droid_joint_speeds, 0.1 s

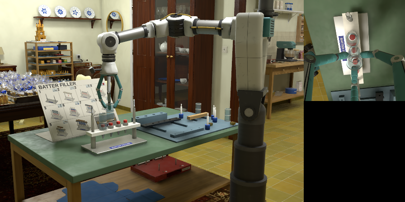R joints 95 9 -109 60 -78 78 -72, 621 40 191, 1 -2 -100, 50 -86 2, 30, tips 0 -21 199, 19 11 199, -19 11 200. Torso joints 460. Base. Camera -200 1322 507, 42 -89 -19, -90 -43 0

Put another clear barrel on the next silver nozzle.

[0.00, 0.00, 0.00, 0.00, 0.00, 0.00, 0.00, 0.91, 0.000, 0.000, 0.000, 0.000, 0.000, 0.000, 0.000, 0.000, 0.000, 0.000, 0.000, 0.000, 0.00]
